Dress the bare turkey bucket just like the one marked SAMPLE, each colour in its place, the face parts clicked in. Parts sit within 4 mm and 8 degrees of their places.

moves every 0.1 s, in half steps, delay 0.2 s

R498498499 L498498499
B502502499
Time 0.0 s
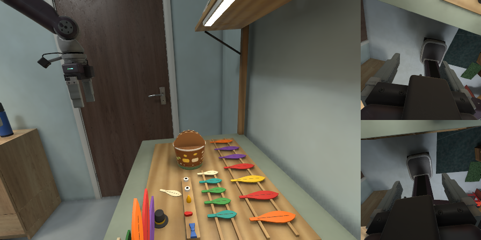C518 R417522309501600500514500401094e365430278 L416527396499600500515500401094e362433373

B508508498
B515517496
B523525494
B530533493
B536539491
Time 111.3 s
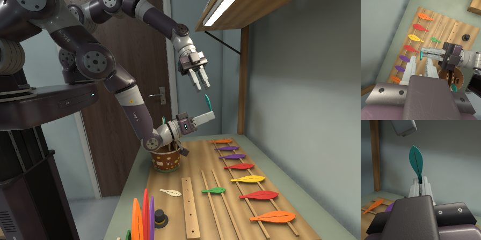C518 R528544396593477530522467408008e445495370 L520522404531585457406520470024e443439438

L499506496
L500516492
L505526489
L508532485
L505530487
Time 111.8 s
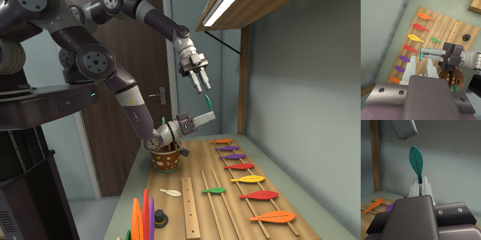C518 R528544396593477530522467408008e445495370 L521524404531585457406519470024e444440438

L502522490
L499510494
L499502498500500500476
hold
hold
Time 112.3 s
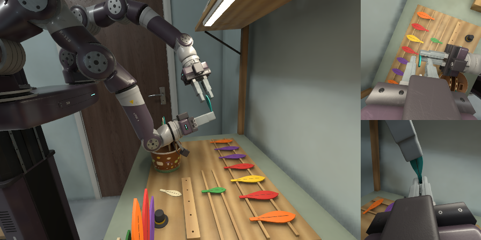C518 R528544396593478530522467408008e445495370 L523531401531585457406519471024e447445436

hold
R498498500500500498516
hold
hold
R498496501
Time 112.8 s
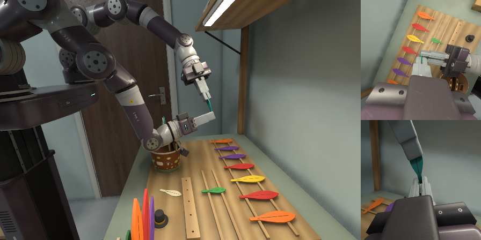C518 R528544396593478530522467408008e445495370 L523532401531585458407520470002e447445436

R496498499 L498496501
R483502492499500504500 L491484504504500501500
R476510482498502510516 L478474507507498506500
R496524456497508522500 L449480508515496514500
R527538430495514536500 L422494508522496520500
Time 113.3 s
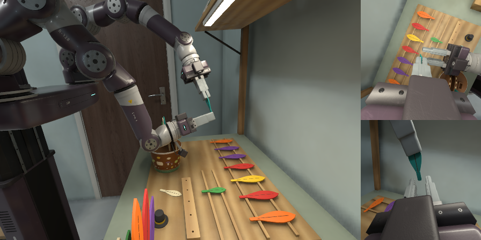C518 R526545395593480530522467408038e445494370 L522529401530586459406519471002e446444436

R547548417495518544500 L406512504527498523500
R550554413494520548500 L403526503527500523500
R543560416495520552500 L403536501527502523500
R530564419498520557500 L404542503528504521500
R515564423501518562500 L412548505528504521500
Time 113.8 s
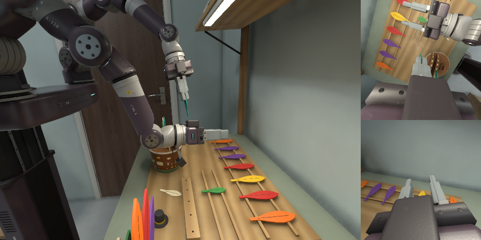C518 R535557376598514517520471407040e448487363 L501532403515596478405509471002e439435432

R501562430501518562500 L426552507526504519500
R494560433502518560500 L453550505519502513500
R489558434504518561500 L480542505509500506500
R492556430504520561500 L493524504503500503500
R498554423504522561500e549514467 L497508503e505504497
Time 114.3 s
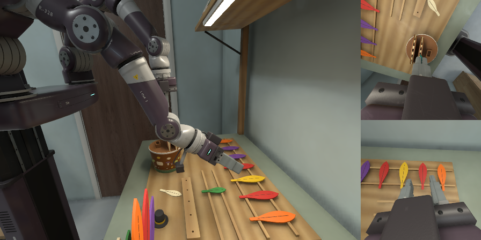C518 R538575356578563503518483403040e455480355 L483544404500600499403500474002e438437425

R510548426507520555500
R517544430512516550500
R516540450511510538500
R512536478507504522500
R505522495504502509500
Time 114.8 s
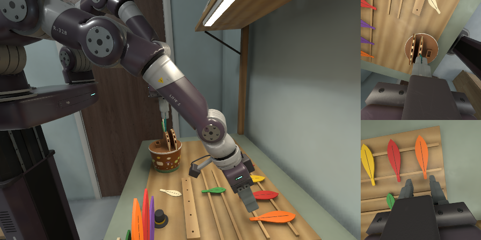C518 R541589337538593500506497400040e466488345 L483547405500600500403500475002e439439424

Re507514498 Le502500500
hold
hold
L498498501
hold
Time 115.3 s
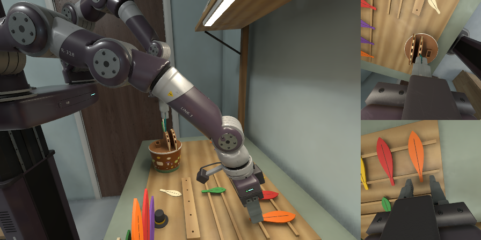C518 R542593335531595502505500400040e468498342 L483547405500600500403500475002e439439424

hold
R499496504 L497498503
hold
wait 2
R496498501 L497500503500500500509
R496500501500500502500 L497502505
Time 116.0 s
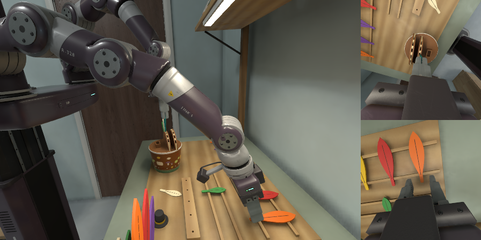C518 R543593336531595502505500400040e468498343 L483546405499600500403500475002e439439424

R498502501 L498506508500500498500
R500502502 L499508506
R500502502 L497506503
R500504500 L498504501
R500504500 L500502502
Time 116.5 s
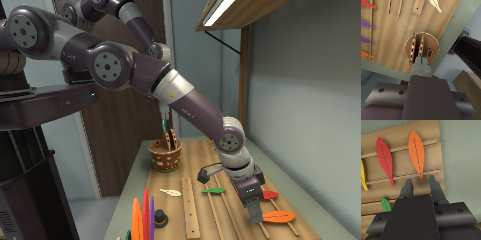C518 R543594336530595502505500400040e468499343 L483548406500600500403500475003e439439424

R500504500
R500504502 L499500504
R500504502 L497502503
R500506502 L497506503
R501504502 L497508503
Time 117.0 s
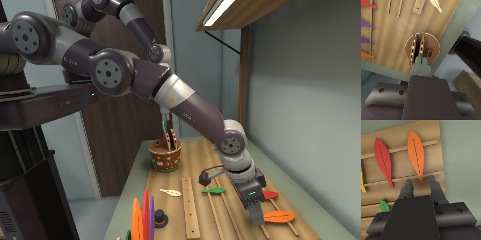C518 R543596335530595502505500400040e468502343 L484549406500600500403500475003e440440424

R500504502 L497508503
R500504502 L495510503
R500504502 L495508503
R500504502 L497508503
R498504501 L497506503
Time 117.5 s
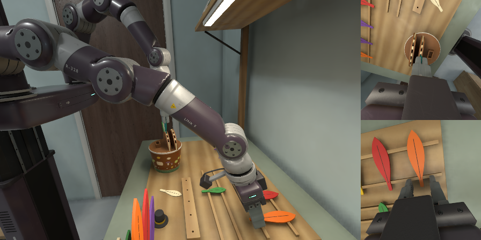C518 R544598336530595502505500400040e468506343 L483552406500600500403500475003e441441424

R500502500 L497504503
L497502503
hold
hold
hold
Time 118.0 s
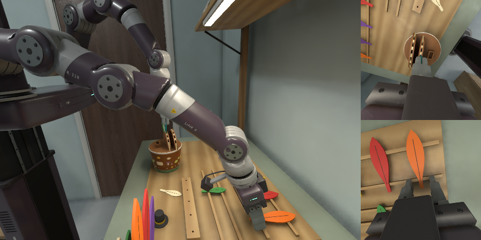C518 R545599335530595502505500400040e468509343 L483553407500600500403500475003e441442424

hold
hold
R495496503
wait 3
R496496501500500500460 L498500501500500500510
L498500501500500500507
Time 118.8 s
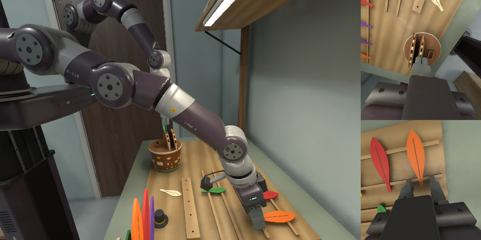C518 R544599336530595502505500400040e468508343 L483553407500600500403500475003e441442424

hold
hold
R498490501 L500490502
R497470503497500497500 L498470501
R497458505497500495500 L498462501
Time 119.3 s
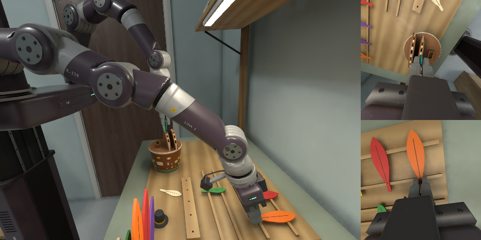C518 R544599336530595502505500400008e468508343 L483553407500600500403500475009e441443424

R495470505e508460502 L495474503e495488503
hold
R495492511499498496500e511472505 L498490508498498500515
R483474543492494482500e505422528 L493466527492494500500e481480528
R469452575489488469500 L485446552488490499500
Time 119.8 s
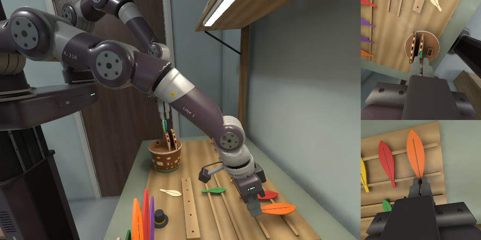C518 R544593336533595500505499400008e469498343 L483548407500600500403500475012e439439425

R455440592494484468500 L475448576486486499500
R451436593497482470500 L470460589486482499500
R454438588499480471500 L473468592486478499500
R456438586501480471500 L475472593488476499500
R453436583503480472500 L473474592488474497500
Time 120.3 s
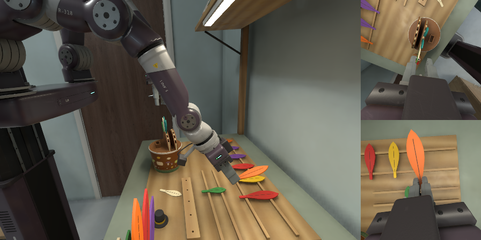C518 R535580357556583501516490402008e466475354 L478536424503599488407498463024e431430437

R450432580503480472500 L471476594488472497500
R448432578505480470500 L471476594491472496500
R446432577505478470500 L470476596491472496500
R446434579507478471500 L473478594489470495500
R445438581507478471500 L473478594489470493500
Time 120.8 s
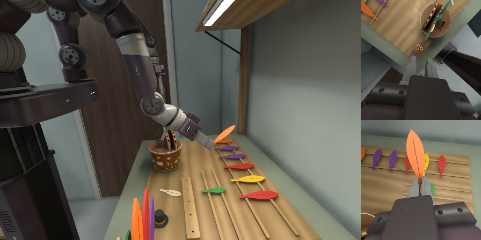C518 R521562378575565515531486406008e457460365 L472530448511597477419495442024e420424451

R443442583510476469500 L473480592492470492500
R440448586510474469500 L473482584492472492500
R437454590511472470500 L479486563492480492500
R436462593513472470500 L486490542493488494500
R437472596513470470500 L493494519499494498500
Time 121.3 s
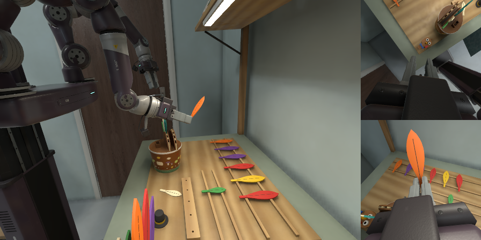C518 R505547401584542536546482413008e447455375 L465525472525593471436493423024e411422460

R438484600515470473500
R440494601516470475500
R442502603516470477500
R444510604516472477500
R446518604515472479500
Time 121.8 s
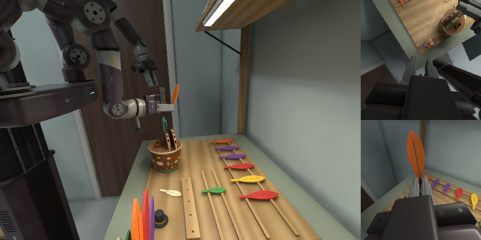C518 R489542428578515561563479425008e439463388 L464524476528592471439493421024e409422463

R448526603517474481500
R451532601516476483500
R453538598516478483500
R460538587516480485500
R471534569515486487500
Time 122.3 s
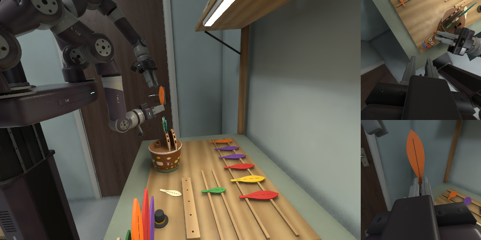C518 R475548456563492577575478437008e432483401 L464524476527592471439493421024e409422462

R481524545513490489500
R499498498500500500500
hold
hold
hold
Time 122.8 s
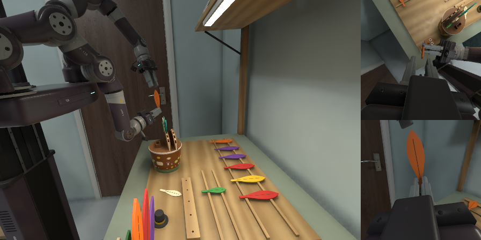C518 R470552466556481581578478441008e428498406 L464524476527592471439493421024e409422462

hold
hold
L502506492
L503514486500502502500
L507524481497502503500
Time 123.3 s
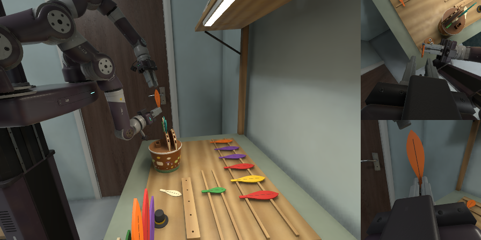C518 R471552466556481581578478441008e429497406 L464524476528592471439493421024e409422462

L509530480495502503500
L509526482497502503500
L506518485498502501500
L502510490
L499504496500500500476
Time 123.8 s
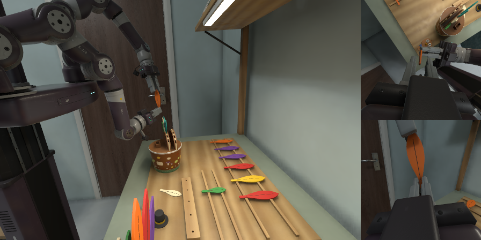C518 R471552466556481581578478441008e429497406 L467531472524592468438489422024e414426464

L497498497
hold
hold
R499498498500500500516 Le510494509
hold
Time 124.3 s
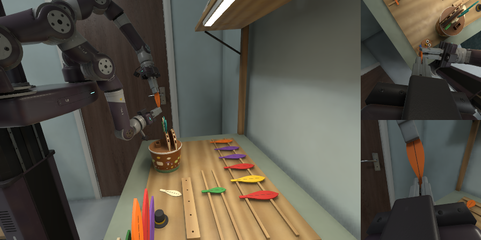C518 R471552466556481581578478441008e429497406 L467532471524592468438489422002e416426465

hold
hold
R497498495 L499496498
R488502483499500504500 L499480494500504498500
R479506466494500509516 L502466484499508496500
R480510446486502523500 L514468450499522494500
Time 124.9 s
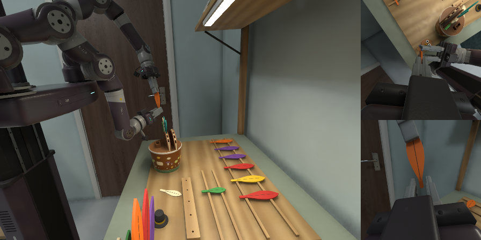C518 R471552466556481581578478441024e429497406 L467532471524592468438489422002e416426465

R485514426476506539500 L529480416500536492500
R492514407472512549500 L537494398498542491500
R498512397473516551500 L538502394496542491500
R506512390475522552500 L538510396496540491500
R509510389476528550500 L537514398497538489500
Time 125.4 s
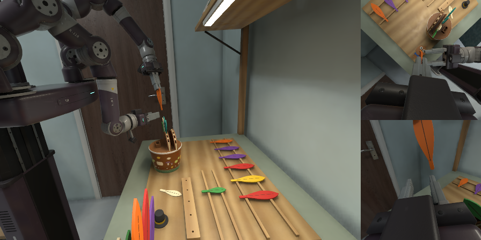C518 R466556450560510579580489440040e429482402 L473526456520590462421492439002e417424459

R511510387478532548500 L536522402495536488500
R513510388480536547500 L531530409494532490500
R517512389482538547500 L521538433496520493500
R518514393483540545500 L511538464497510495500
R516520399483542543500 L501524486
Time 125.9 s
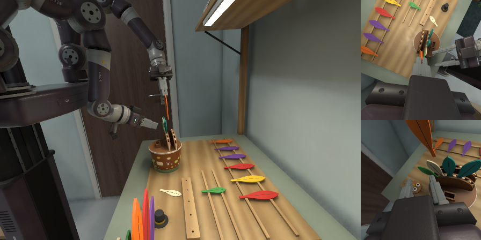C518 R469559421563553557563509423040e434460390 L483532430512588454405498470002e428431451

R517524403485544544500
R518528408487544544500
R517534412489544545500e516488475 L498498500e510492500
R518542416489544545500
R519548420489544545500
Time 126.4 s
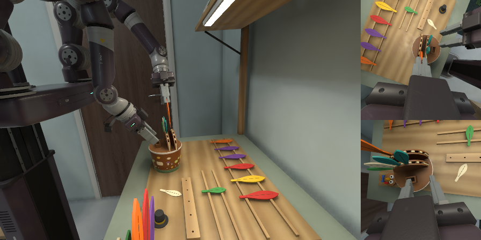C518 R474565395550582527524517404040e442448378 L484537426512587452403499474002e432435450

R517560430489544545500
R515568438491542547500e565552477 Le498500500
R512576449491538547500
R509578461489534545500
R504564476492524533500
